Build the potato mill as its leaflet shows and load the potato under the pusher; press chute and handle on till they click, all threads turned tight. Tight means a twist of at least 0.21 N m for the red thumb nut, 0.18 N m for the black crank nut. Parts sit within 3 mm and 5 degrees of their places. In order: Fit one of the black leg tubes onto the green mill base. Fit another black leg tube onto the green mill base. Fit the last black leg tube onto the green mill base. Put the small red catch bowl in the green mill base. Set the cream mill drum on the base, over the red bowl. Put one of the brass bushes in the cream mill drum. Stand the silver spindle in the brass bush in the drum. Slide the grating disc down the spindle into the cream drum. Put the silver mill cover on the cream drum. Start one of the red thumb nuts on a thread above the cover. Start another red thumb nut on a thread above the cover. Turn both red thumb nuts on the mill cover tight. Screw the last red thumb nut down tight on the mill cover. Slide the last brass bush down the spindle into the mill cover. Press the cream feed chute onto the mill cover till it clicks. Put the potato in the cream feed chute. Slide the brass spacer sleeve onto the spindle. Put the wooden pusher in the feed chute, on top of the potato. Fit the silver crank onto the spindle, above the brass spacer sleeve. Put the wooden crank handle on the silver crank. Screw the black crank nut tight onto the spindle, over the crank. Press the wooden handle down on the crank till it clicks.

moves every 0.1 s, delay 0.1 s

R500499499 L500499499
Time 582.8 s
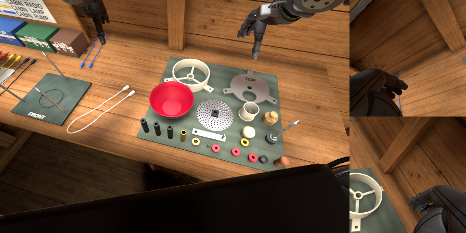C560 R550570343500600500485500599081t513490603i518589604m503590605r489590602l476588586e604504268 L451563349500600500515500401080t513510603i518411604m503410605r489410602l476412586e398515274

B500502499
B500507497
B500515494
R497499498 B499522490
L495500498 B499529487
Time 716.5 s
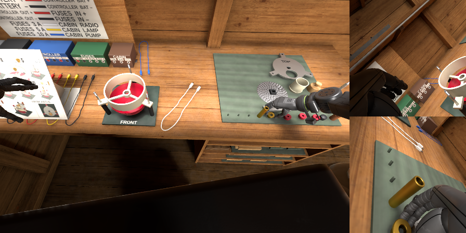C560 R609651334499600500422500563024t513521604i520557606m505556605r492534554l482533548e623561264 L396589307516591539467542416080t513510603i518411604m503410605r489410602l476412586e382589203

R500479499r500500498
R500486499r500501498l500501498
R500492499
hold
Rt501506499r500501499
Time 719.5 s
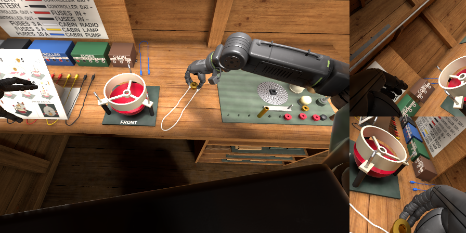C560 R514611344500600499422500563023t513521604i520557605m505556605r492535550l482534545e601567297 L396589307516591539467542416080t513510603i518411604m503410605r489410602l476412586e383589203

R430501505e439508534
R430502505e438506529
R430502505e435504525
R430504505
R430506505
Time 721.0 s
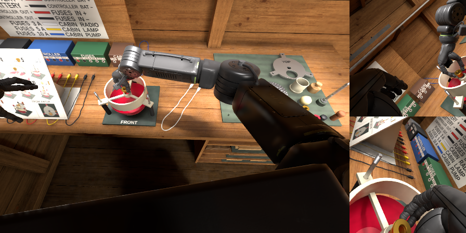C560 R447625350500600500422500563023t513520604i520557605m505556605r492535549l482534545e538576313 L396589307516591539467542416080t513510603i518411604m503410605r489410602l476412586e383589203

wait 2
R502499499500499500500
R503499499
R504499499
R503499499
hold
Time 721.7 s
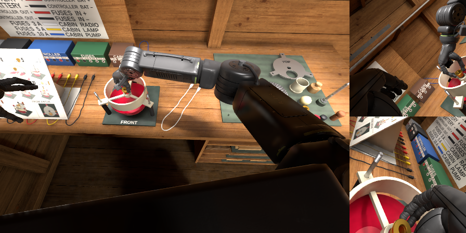C560 R448625350500600500422500562023t513520604i520557605m505556605r492535549l482534545e539576313 L396589307516591539467542416080t513510603i518411604m503410605r489410602l476412586e383589203

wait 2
R501500500
R502501500
R502501499
R502503499
R501504499
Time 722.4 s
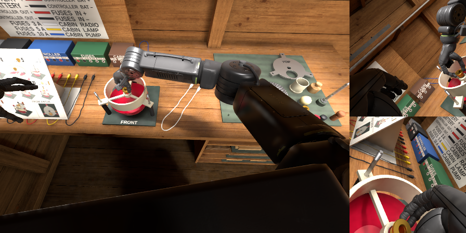C560 R448626350500600500422500562023t513520604i520557605m505556605r492535549l482534545e539577313 L396589307516591539467542416080t513510603i518411604m503410605r489410602l476412586e383589203

R501504499
hold
hold
hold
R501501499
R501503499
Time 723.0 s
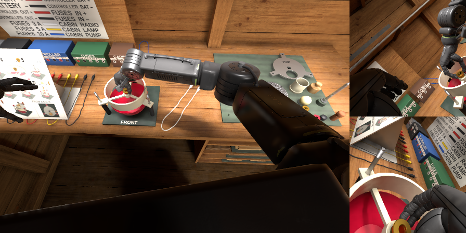C560 R448627350500600500422500562023t513520604i520557605m505556605r492535549l482534545e539577313 L396589307516591539467542416080t513510603i518411604m503410605r489410602l476412586e383589203

R501504499
R501504499
hold
hold
hold
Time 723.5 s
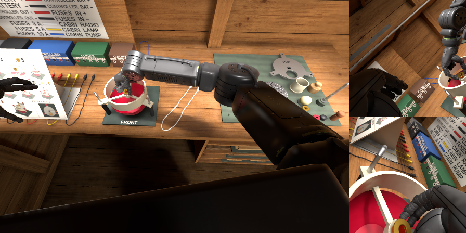C560 R448629350500600500422500562023t513520604i520557605m505556605r492535549l482534545e538578313 L396589307516591539467542416080t513510603i518411604m503410605r489410602l476412586e383589203

Rt500503500i500498500m500499500
Rt500501500i500500501m500499500
Rt500499500i500501500m500501500
Rt500499500i500502500m500502500
Rt500498499i500503499m500503500
Rt500497500i500503500m500504501
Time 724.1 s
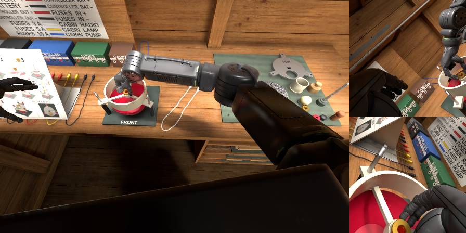C560 R448629350500600500422500562026t513519605i520558605m505556605r492535549l482534545e538578313 L396589307516591539467542416080t513510603i518411604m503410605r489410602l476412586e383589203

Rt500493500i500507500m500511501r500500502l500500501
Ri500507500l500499503
Rt500496500m500506500
Rm500501500r500500502
Rl501499502
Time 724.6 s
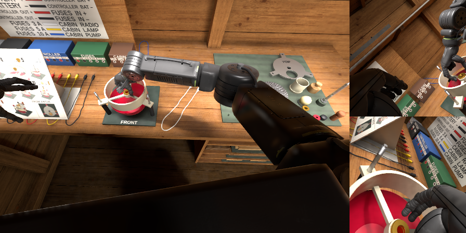C560 R448629350500600500422500562042t513512604i520566605m505567605r492535552l482533548e538578312 L396589307516591539467542416080t513510603i518411604m503410605r489410602l476412586e383589203

Rr500500502l500500501
R501494499l500500501
R501485499r500500502l500500501
R501478499
R501475499
R502480499r500499501
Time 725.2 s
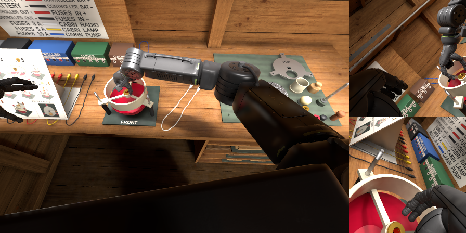C560 R448625350500600500422500562042t513512604i520567605m505567605r492535554l482533550e539577313 L396589307516591539467542416080t513510603i518411604m503410605r489410602l476412586e383589203

R502487499
hold
hold
hold
hold
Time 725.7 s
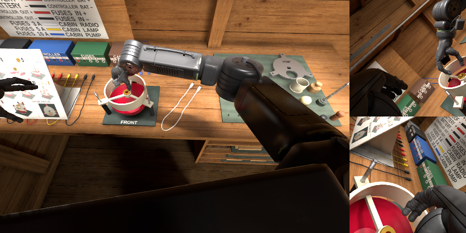C560 R448620350500600500422500562042t513512604i520567605m505567605r492534555l482533550e539574314 L396589307516591539467542416080t513510603i518411604m503410605r489410602l476412586e383589203

Ri500501500
Rt500495501i499507502m499491496
Rt500487501i496515501m499478483
Rt500481499i495519499m499473467
Rt500483498i494515497m500481464
Rm501492475
R501499499
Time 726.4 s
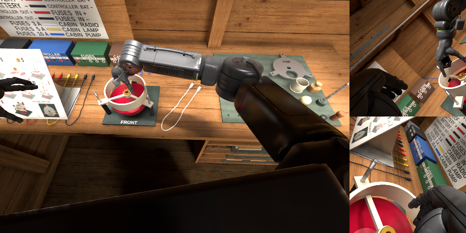C560 R448620350500600500422500562058t513492604i514588604m504538569r492534555l482533550e539574314 L396589307516591539467542416080t513510603i518411604m503410605r489410602l476412586e383589203

Rm501499496
hold
R502494499t500505501i500495501m500500499
R505485499t500510501i500489501
R515474499500502500500t500513501i500489501
R530465499500504501500t500513500i500488500
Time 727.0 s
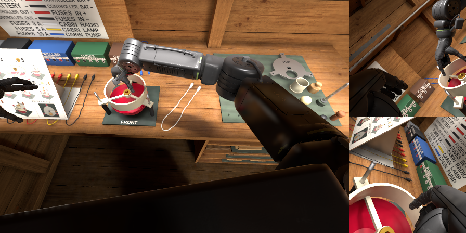C560 R449618350500600500422500562049t513497605i513581605m505537562r492534555l482533550e541573315 L396589307516591539467542416080t513510603i518411604m503410605r489410602l476412586e383589203

R547463500501508502500t500511500i500487500e546484507
R560466500501510503500t500512500i500487500
R567472500501513503500t500513500i500487500
R570477499501514504500t500511500i500495500
R571481499501516504500i500496500
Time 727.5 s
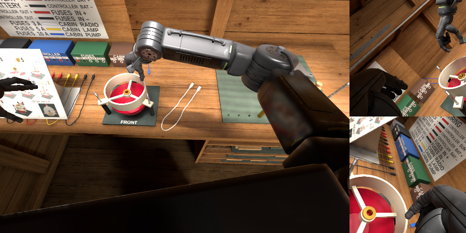C560 R466605350496600502429496570024t513513605i513564605m505537562r492534555l482533550e558569316 L396589307516591539467542416080t513510603i518411604m503410605r489410602l476412586e383589203

R572484499501517504500t500502500i500497500
R573485499501518504500t500503499i500495499e562494478
R574487499501519504500t501517495i502482495m500500498r500500498l500500498e560492474
R574488499501520505500t500504499i500496499m499500500r499500500l501500500
R573489500501521505500t501513496i501489497m500500498r500500498l500500499
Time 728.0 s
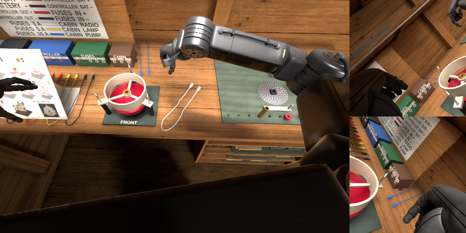C560 R498598351490599506451490587003t513528602i514550603m505537561r492534555l482533549e590567306 L396589307516591539467542416080t513510603i518411604m503410605r489410602l476412586e383589203

R573489500501522505500t499491503i498510503m500500501r500500501l500500501
R573489499501523505500t499491502
R574490499502523506500
R573491499502524506500m500500501
R573491499502524506500i500501500
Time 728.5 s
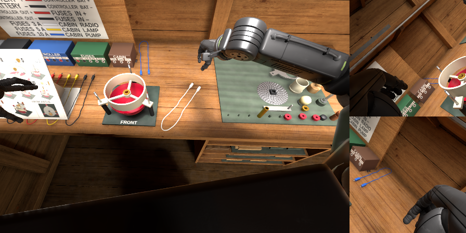C560 R525594351485598512478485596013t512522604i512558605m505537562r492534555l482533550e606564293 L396589307516591539467542416080t513510603i518411604m503410605r489410602l476412586e383589203

R571491499502524506500
R571492499502524506500
R569493499502524505500
R569493499502524505500
R568494499502524506500
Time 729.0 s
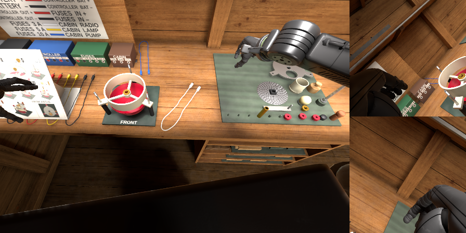C560 R557590351481596522517482597015t512520604i512559605m505537563r492534555l482533550e622556269 L396589307516591539467542416080t513510603i518411604m503410605r489410602l476412586e383589203

R568494499502524506500
R568494498502524506500
R568494498502524506500
R568496499502524506500
R569497499502524506500e504491477
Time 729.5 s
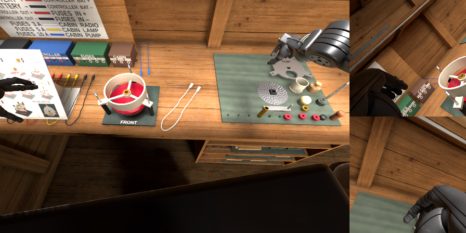C560 R586588352481593531551482584015t512520604i512559605m505537563r492534555l482533550e626549254 L396589307516591539467542416080t513510603i518411604m503410605r489410602l476412586e383589203

R569497499502524505500
R570498498503525505500
R571499498503524505500
R571500498502524505500
R571502499502523506500
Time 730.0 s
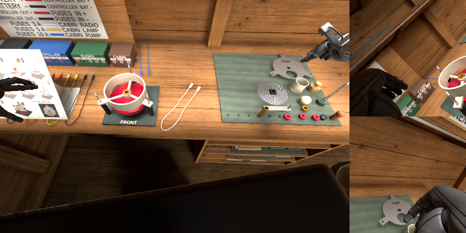C560 R612587352485591539576485564015t512520604i512559605m505537563r492534555l482533550e626546248 L396589307516591539467542416080t513510603i518411604m503410605r489410602l476412586e382589203

R571504499502523505500
R571507499502522505500
R570510499502521505500
R569514499502520504500
R567520500502519504500
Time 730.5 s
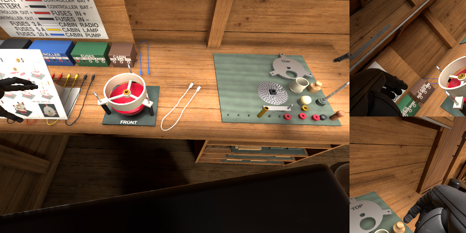C560 R642589352490589545593492536015t512520604i512559605m505537563r492534555l482533550e626546248 L396589307516591539467542416080t513510603i518411604m503410605r489410602l476412586e382589203

R564527500502518504500
R558536500502517504500
R551545499502516503500
R541554499501515502500
R530562499501513502500
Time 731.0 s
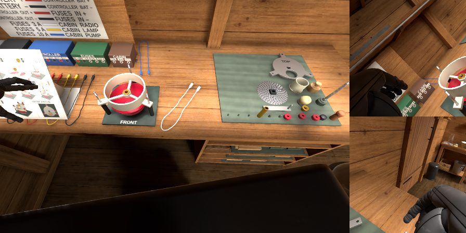C560 R669601352496587549599498511015t512520604i512559605m505537563r492534555l482533550e625551256 L396589307516591539467542416080t513510603i518411604m503410605r489410602l476412586e382589203

R519564500501510501500
R511561499
R505551499500503500500
R501539499
R500526499
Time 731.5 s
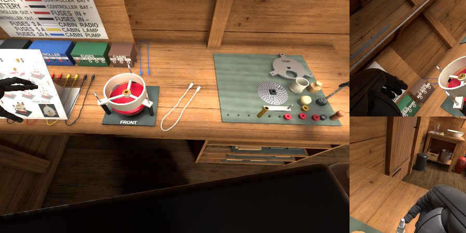C560 R678626352500586550600500499015t512520604i512559605m505537563r492534555l482533550e622562267 L396589307516591539467542416080t513510603i518411604m503410605r489410602l476412586e382589203

hold
hold
R499501499
hold
hold
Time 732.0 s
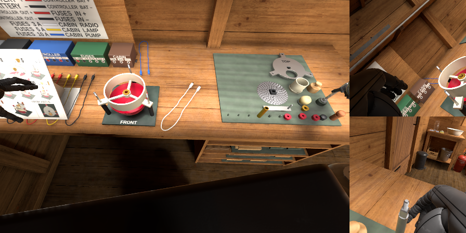C560 R678633352501587550600500498015t512520604i512559605m505537563r492534555l482533550e620565270 L396589307516591539467542416080t513510603i518411604m503410605r489410602l476412586e382589203

hold
hold
R498499499
hold
R498498499
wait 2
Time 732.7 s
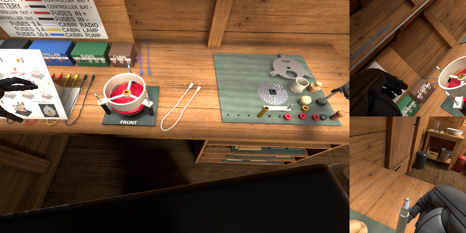C560 R678633352501587550600500498015t512520604i512559605m505537563r492534555l482533550e620565270 L396589307516591539467542416080t513510603i518411604m503410605r489410602l476412586e382589203

hold
R499505500
R499511501
R500516501e493508511
R500519501
R500517500
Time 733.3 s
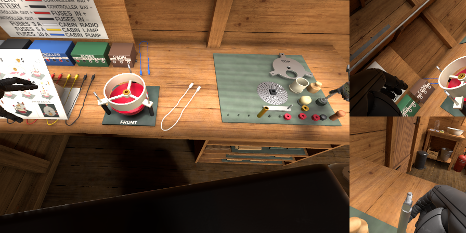C560 R677636353501587550600500498015t512520604i512559605m505537563r492534555l482533550e619567272 L396589307516591539467542416080t513510603i518411604m503410605r489410602l476412586e382589203

R499515499
hold
hold
R500500499
Rt500503500i500497500
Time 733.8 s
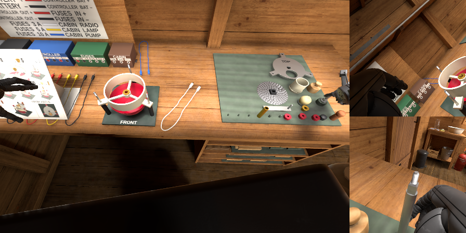C560 R677641353501587550600500498015t512520604i512559605m505537563r492534555l482533550e617570275 L396589307516591539467542416080t513510603i518411604m503410605r489410602l476412586e382589203

Rt500505500i500495500
Ri500495500
Rt500504500i500495500
Rt500503500i500495500
Rt500503500i500495500
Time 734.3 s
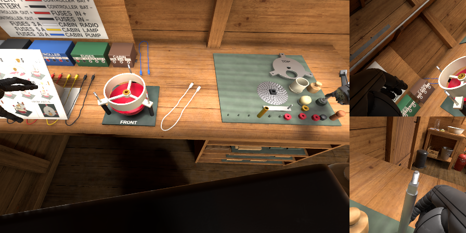C560 R678641353501587550600500498007t512525604i513553606m505537563r492534555l482533550e617570275 L396589307516591539467542416080t513510603i518411604m503410605r489410602l476412586e382589203

Rt500504500i501494500
Rt500504500i500499499
Rt500501500i500498499
Rt501504499i501493498m500500499
R499498499t501507497i502490497m500500497r500500497l501500498
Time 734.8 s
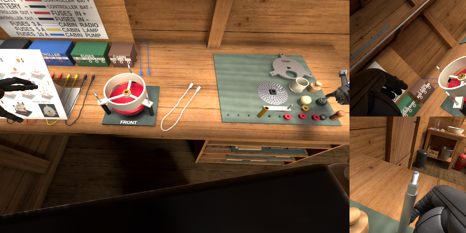C560 R678641353501587550600500498003t512528605i513550606m505537562r492534555l482533550e617570275 L396589307516591539467542416080t513510603i518411604m503410605r489410602l476412586e382589203

R500493499t501507498
R500487499m500500497
R500479499t501508498i501492498m500500497r500500498l501500498
R499475498r500500498
R499476498m500500497r500500498l500500498
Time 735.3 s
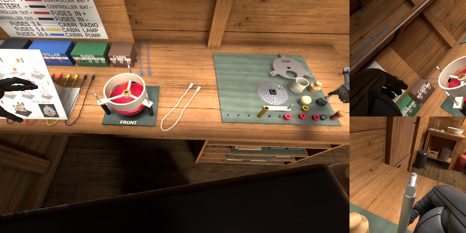C560 R678636353501587550600500498002t512528604i514548606m505537558r492534552l483533547e618567272 L396589307516591539467542416080t513510603i518411604m503410605r489410602l476412586e382589203

R499480498
R500487499m500500497r500501498l500500498
hold
hold
hold
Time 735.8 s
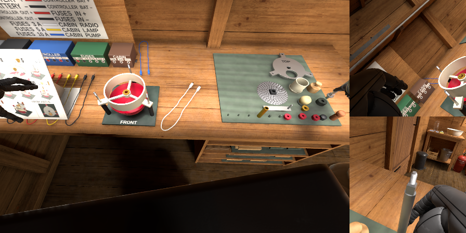C560 R678632353501587550600500498002t512528604i514548606m505537554r492534549l482533545e620564270 L396589307516591539467542416080t513510603i518411604m503410605r489410602l476412586e382589203

R492491499r500501499l500501500
R483483499
R466476500501498500500
R452473502501496500500
R440473506500493500500
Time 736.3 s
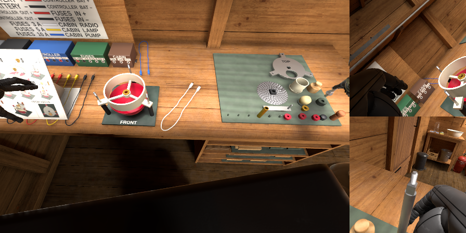C560 R669626353500586550600500499002t512528604i514548606m505537554r492535549l482534545e622559265 L396589307516591539467542416080t513510603i518411604m503410605r489410602l476412586e382589203

R435475509500491500500
R432478513500489500500
R432480516500488501500
R432481518500488501500
R432482519500487501500
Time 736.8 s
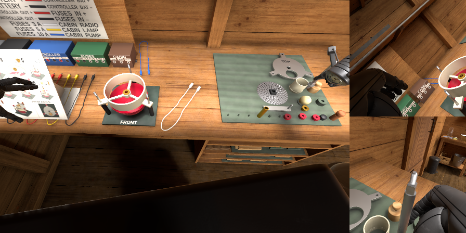C560 R641617359494587550599500514002t512528604i514548606m505537554r492535549l482534545e624556262 L396589307516591539467542416080t513510603i518411604m503410605r489410602l476412586e382589203

R432483520500486501500
R432484521500485501500
R432485521501484500500
R433485520501484500500t503508497i501493497l500501499
R433486519500484500500e490506524
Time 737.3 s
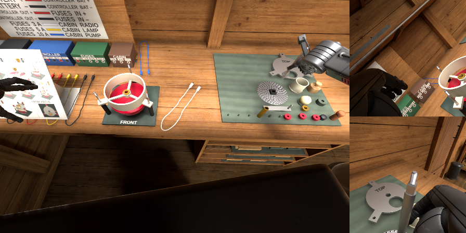C560 R616611367484587548595500532002t512528604i514548606m505537554r492535549l482534545e622558267 L396589307516591539467542416080t513510603i518411604m503410605r489410602l476412586e382589203

R432486517500484501500
R431487515500483501500
R431488513501483501500t500507498
R431488510501482500500
R430489508500482500500
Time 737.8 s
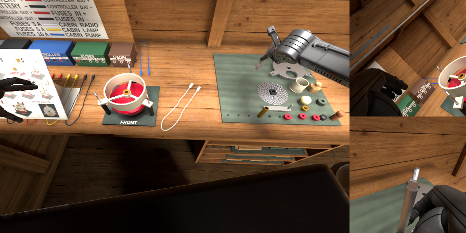C560 R587606374473586543585500553002t514528604i514548605m505537554r492535548l482535544e618561276 L396589307516591539467542416080t513510603i518411604m503410605r489410602l476412586e383589203

R430489504500482500500e483505526
R430490501500482501500
R430490497501482501500
R430491494500482501500
R430492490500482500500
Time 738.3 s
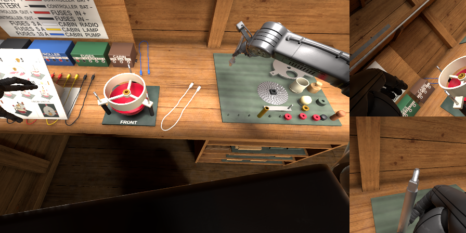C560 R557602375463586534568500573002t514528604i514548605m505537554r492535548l482535544e611563287 L396589307516591539467542416080t513510603i518411604m503410605r489410602l476412586e383589203

R431492488500482500500e477504524
R431493486501483500500e476503524
R432493484501483501500e474502524
R432495481500483501500
R432495479500484501500
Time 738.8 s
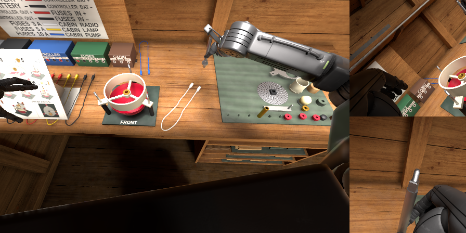C560 R528600370456586525548500588002t514528604i514548605m505537554r492535548l482535544e602566297 L396589307516591539467542416080t513510603i518411604m503410605r489410602l476412586e383589203

R432496478500484500500
R433497477500485500500
R433498477500485500500e462504522
R433499477500486501500e459503521
R433500478500486501500e455503520
